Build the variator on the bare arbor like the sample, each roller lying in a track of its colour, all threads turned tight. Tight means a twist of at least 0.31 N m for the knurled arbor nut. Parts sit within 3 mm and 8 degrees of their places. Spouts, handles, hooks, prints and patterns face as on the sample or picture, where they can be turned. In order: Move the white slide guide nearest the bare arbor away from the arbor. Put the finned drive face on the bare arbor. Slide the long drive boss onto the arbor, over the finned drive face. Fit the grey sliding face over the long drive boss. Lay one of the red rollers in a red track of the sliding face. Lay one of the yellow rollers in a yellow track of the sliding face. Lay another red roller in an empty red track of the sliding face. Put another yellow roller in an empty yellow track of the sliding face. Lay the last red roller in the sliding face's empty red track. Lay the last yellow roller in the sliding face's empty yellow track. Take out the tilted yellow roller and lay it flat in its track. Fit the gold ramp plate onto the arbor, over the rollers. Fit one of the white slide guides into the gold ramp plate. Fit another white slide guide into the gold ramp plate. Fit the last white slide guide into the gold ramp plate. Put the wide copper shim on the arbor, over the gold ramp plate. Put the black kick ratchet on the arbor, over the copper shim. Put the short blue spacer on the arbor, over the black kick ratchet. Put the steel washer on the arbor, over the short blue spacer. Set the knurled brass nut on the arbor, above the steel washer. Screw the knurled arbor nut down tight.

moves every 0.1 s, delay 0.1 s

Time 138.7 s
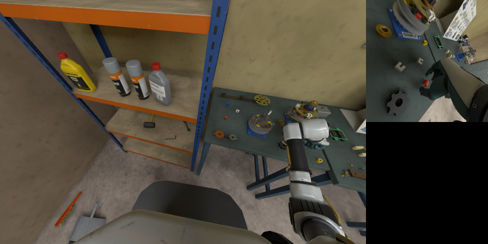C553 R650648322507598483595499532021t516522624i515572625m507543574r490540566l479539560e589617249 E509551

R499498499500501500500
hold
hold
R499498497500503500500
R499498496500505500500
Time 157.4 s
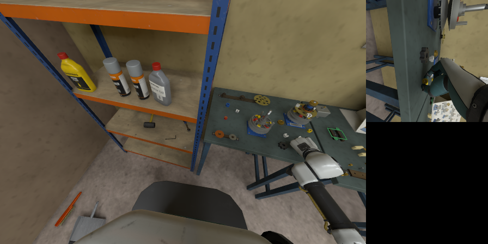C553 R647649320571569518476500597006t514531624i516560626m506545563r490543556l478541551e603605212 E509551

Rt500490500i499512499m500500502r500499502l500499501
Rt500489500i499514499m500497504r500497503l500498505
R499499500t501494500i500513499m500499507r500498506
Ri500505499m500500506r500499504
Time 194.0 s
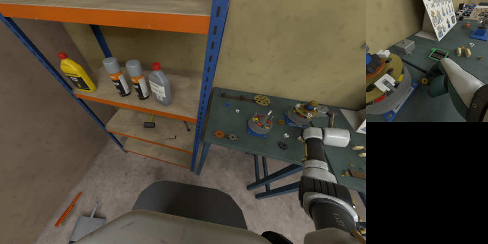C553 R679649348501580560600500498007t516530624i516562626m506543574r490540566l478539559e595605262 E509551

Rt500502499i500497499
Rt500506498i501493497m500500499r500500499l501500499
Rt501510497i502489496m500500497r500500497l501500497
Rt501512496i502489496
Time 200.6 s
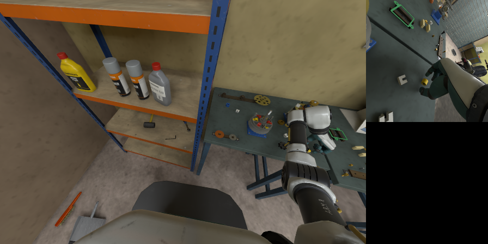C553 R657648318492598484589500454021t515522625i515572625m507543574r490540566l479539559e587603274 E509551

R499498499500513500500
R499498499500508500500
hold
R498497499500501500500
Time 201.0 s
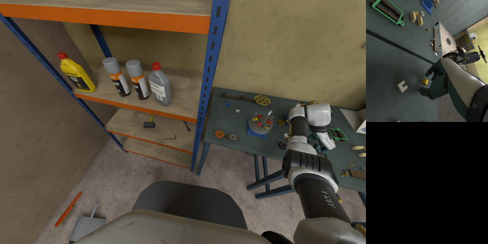C553 R658648318489598486580500440021t515522625i515572625m507543574r490540566l479539559e587597280 E509551

hold
hold
Rt500506500i500496500
hold
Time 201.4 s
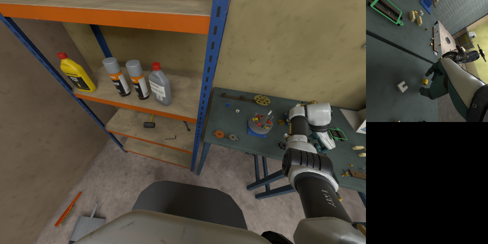C553 R658648319489598486579500439021t515522625i515572625m507543574r490540566l479539559e587596281 E509551

Rt500506500i500496500
Rt500505500i500496500
Rt500505500i500496500
Rt500505500i500496500
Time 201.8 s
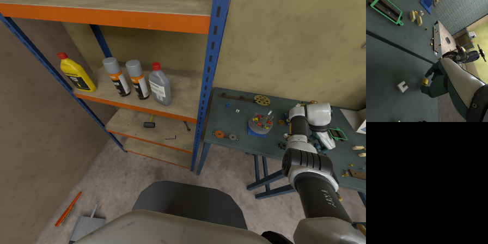C553 R658648319489598486579500439012t515528625i515567625m507543574r490540566l479539559e587596281 E509551

Rt500505500i500495500
R499498498t500505500i500495500
Rt500505500i501495500
Ri501495500
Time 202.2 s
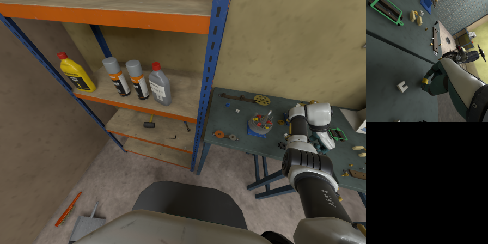C553 R658648319489598486579500439003t515534625i515562625m507543574r490540566l479539559e587596281 E509551

Rt500505498i500496499
Rt501509496i501492497m500500498r500500498l500500498
Rt501513495i502489496m500500497r500500497l501500497
Rt501512496i502489496m500500497
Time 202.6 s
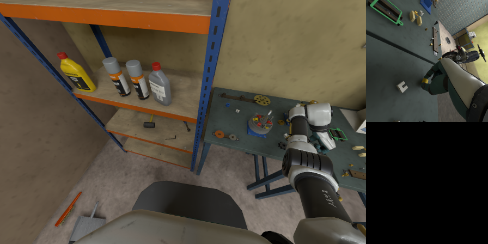C553 R658648318489598486579500439001t515535625i515560626m507543574r490540566l479539559e587596281 E509551

R498495499m500500497r500500497l501501497
R498489499m500500497r500500497
R495481502500498499500m500500497l500500498
R490473507501495498500m500500497r500500497l500500498
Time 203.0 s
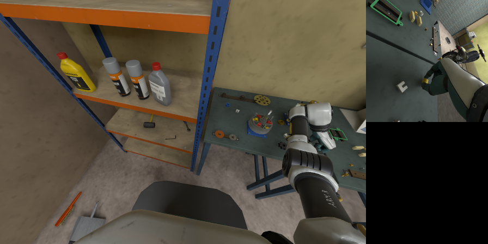C553 R657647319489598486579500439001t515536624i516560625m507544570r490540561l479540555e587597280 E509551

R480467515501490497500
R470464524501484496500m500500497r500501497l500501498
R460466529501479495500
R453468530502477494500m500500497
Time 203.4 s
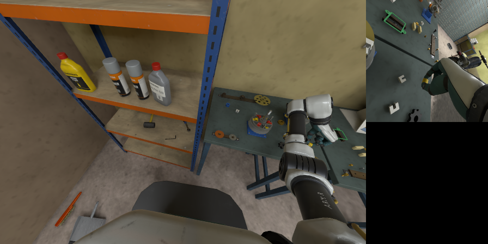C553 R652636324495599486586498449001t515536624i516560625m507544567r490540559l479540553e585601279 E509551

R449471529504476493500m500501498r499501498l500501499
R447473527505475492500
R444475525506474491500
R441478522506474491500
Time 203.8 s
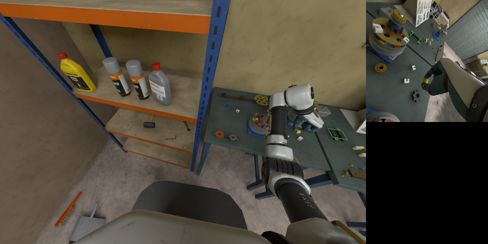C553 R634625335507599491597491478001t515536624i516560625m507544564r490542556l478541551e574609278 E509551

R441484518507475490500m500501499r500501499
R443492515507477490500
R453502510506482492500
R467513506505488495500
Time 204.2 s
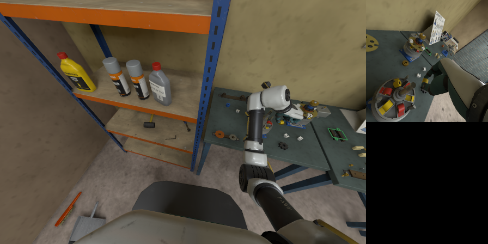C553 R613619344522598504597478509002t515536624i516560625m507545563r490542556l478541551e557619275 E509551

R483519503503494497500
R493520501
R498514500
hold
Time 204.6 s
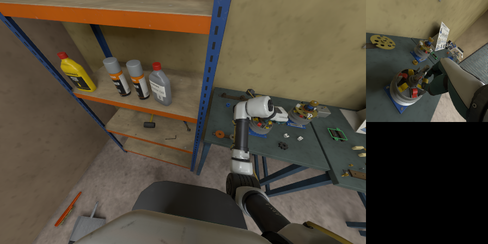C553 R605625346526596510594472518002t515536624i516560625m507546563r490543556l478541551e548624270 E509551

hold
hold
R497501499500501500500
R496504498500502499500
R496505498
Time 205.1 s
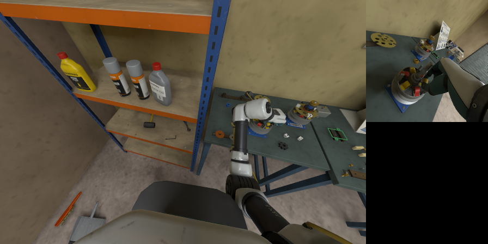C553 R605627346526596510594473518002t516536624i516560625m507546563r490543556l478541551e547625269 E509551

R497502498500501500500
R497500499500500502500
R497499499500500504500
R499499499499500510500
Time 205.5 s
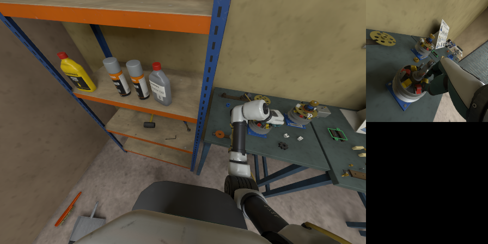C553 R604629346526596510595473517002t515536624i516560625m507546563r490543556l478541551e546625268 E509551

R502498499497500516500
R504498500496500518500
R504499500497500517500
R502499499498500511500
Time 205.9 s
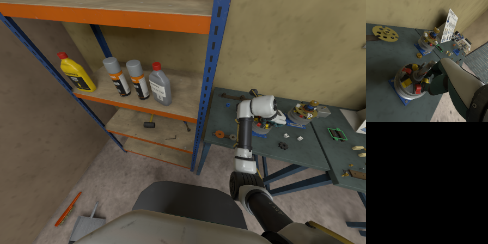C553 R604629346509599507598490517001t516537624i516561625m507546563r490543556l478541551e552622271 E509551

hold
R498499499
hold
Rt501510497r500501500
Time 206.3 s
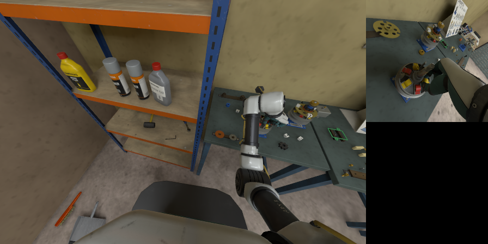C553 R604630345499600505599500517001t516537624i516561625m507546563r490543556l478541551e556621273 E509551

R499498499500499500500
R499498499500497500500
R500498499501495500500
R500498499501494500500
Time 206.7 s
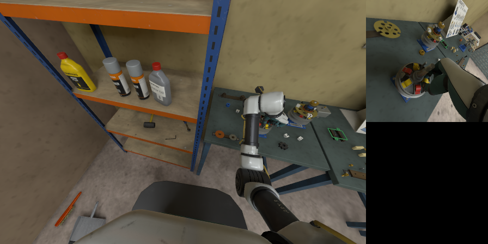C553 R604630346499600505598500518002t516536624i516561625m507546563r490543556l478541551e556621273 E509551

R500498499500495500500
R500498499500497500500
hold
Rt500508498
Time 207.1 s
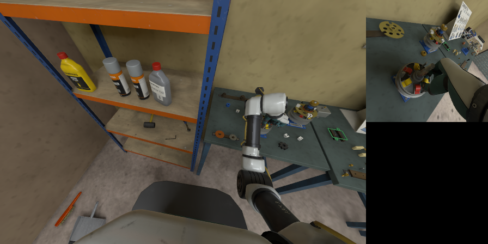C553 R605630346499600505597500524002t517536624i516561625m507546563r490543556l478541551e557621272 E509551

hold
Rt500507498i501492498
R499498499501500500500t500503499i500498499
R499499499502500500500t500499500i500501500
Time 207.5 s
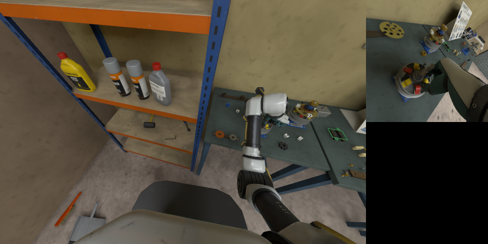C553 R605630346499600505597500525002t517536625i516560625m507546563r490543556l478541551e557621272 E509551

Rt500497500i500503500
R499497499t500496500i500503500
R499490499i500503500
R499483499i500501500
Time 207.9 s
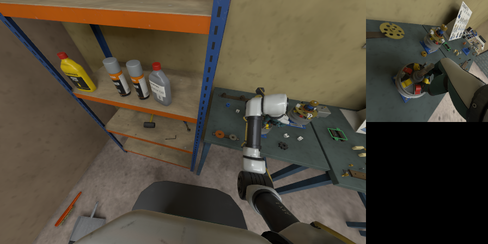C553 R605630346499600507597500525006t517534625i516563625m507546563r490543556l478541551e557622271 E509551

R499479499t500497500i500499500m500500501r500499501l500500501
R499480499t499498500i500499500m500499505r500498503
R499486499m500498507r500499503l501498505
Rt499499500m500499504r500498506l500499503
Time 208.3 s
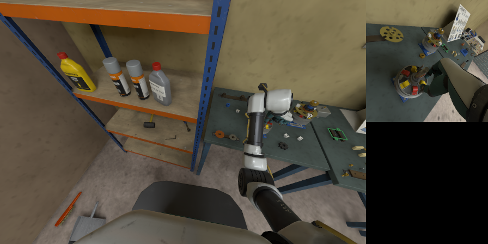C553 R605624346499600507597500525009t516530625i516564625m507545564r490542557l478541552e558620273 E509551

Rm500498505r500500504l501497504
Ri499500500r500499503l501498503
Rm499499504r500500502l501499503
R499495500500497500500t499498500i499502500r500500502
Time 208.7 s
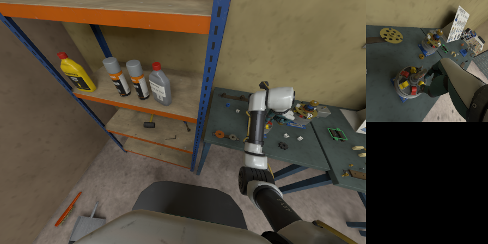C553 R605622346499600507597500525009t516530625i516564625m507542571r490541562l479538557e558619274 E509551

R500489500500493499500r500500502
R503483501500486498500i500501500m500501501r500500502l500501501
R505480503499479498500m500501501
R507479504498472498500m500501501
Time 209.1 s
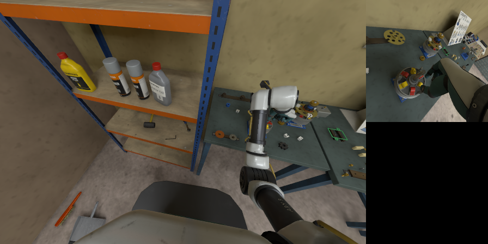C553 R605619346499600507594499533011t515528625i515566625m506543573r490541565l479539559e560619274 E509551

R506481505498469498500l500500501
R505484505498468498500
R504487506498468498500
R503490507497468499500
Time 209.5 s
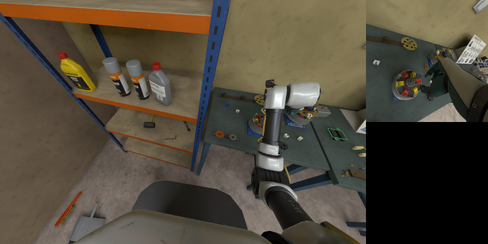C553 R608613348500600503575498566012t515528625i515566625m506543574r490541566l478539560e570616272 E509551

R502493507497468500500
R502496507497469500500
R502498507498469500500
R501499507498469500500
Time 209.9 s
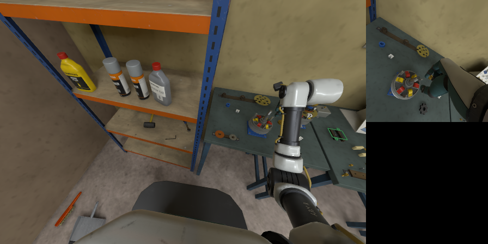C553 R609611351501600499542501591012t515528625i515566625m506543574r490541566l478539560e580612270 E509551

R500500508498469500500
R500502508497468500500
R499503508497468500500
R499504507498468500500
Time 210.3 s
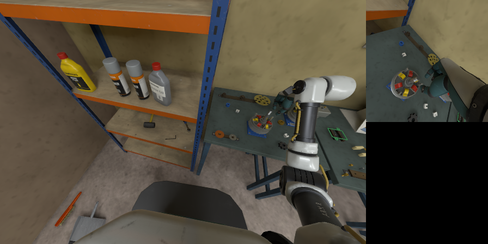C553 R610612354502600495502505600012t515528625i515566625m506543574r490541566l478539560e587606271 E509551

R497505507499468501500
R496508506499469502500
R495511504499470502500
R494514503499474502500
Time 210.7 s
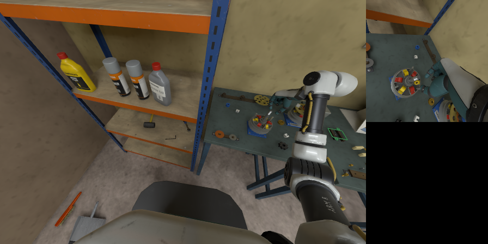C553 R610614357503600493461507592012t515528625i515566625m506543574r490541566l478539560e589600276 E509551

R495515502500482502500
R497511501500490501500
R498505499
hold
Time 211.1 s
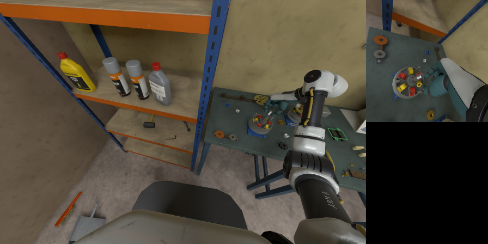C553 R608620358502600493438507578012t515528625i515566625m506543574r490541566l478539560e588597279 E509551

hold
R499498499
R499499499
R500503499
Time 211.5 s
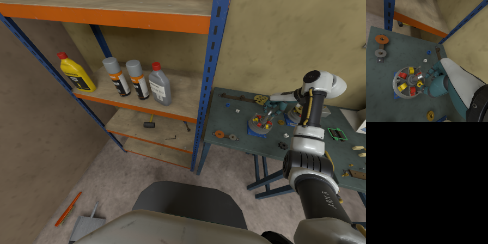C553 R608621358503600493437507578012t515528625i515566625m506543574r490541566l478539560e588598279 E509551

R500507499
R500510499
R499511499
R499509499
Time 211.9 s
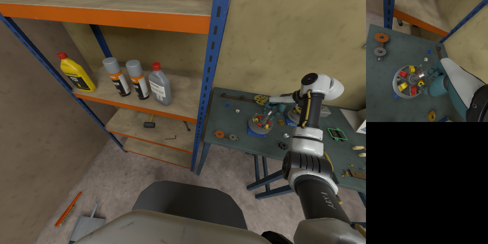C553 R609624358503600493438507578012t515528625i515566625m506543574r490541566l478539560e588598279 E509551

R499507499
R499505500
R499505499
R499505499
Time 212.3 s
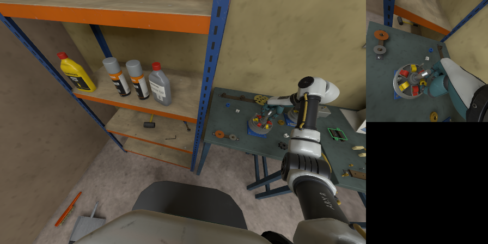C553 R609627358503600493437507578012t516528625i515566625m506543574r490541566l478539560e587599278 E509551

R499505499
R499505499
R499504499501499500500
R499502499
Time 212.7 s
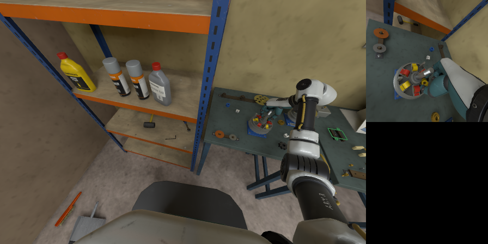C553 R609630358503600493438507578012t515528625i515566625m506543574r490541566l478539560e587600278 E509551

hold
hold
Rt499505500i500495500
Rt500505500
